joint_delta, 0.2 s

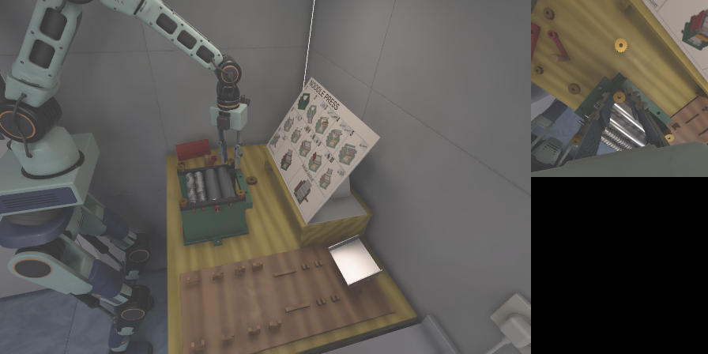R joints 10 30 10 101 -7 49 -54, 525 -22 175, 0 0 -100, 84 -55 0, 33. Torso joints 388. Base. Camera 403 -780 700, 24 75 -62, 96 -28 4

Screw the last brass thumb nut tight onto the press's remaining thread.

R547505561500459503272500 B500500500
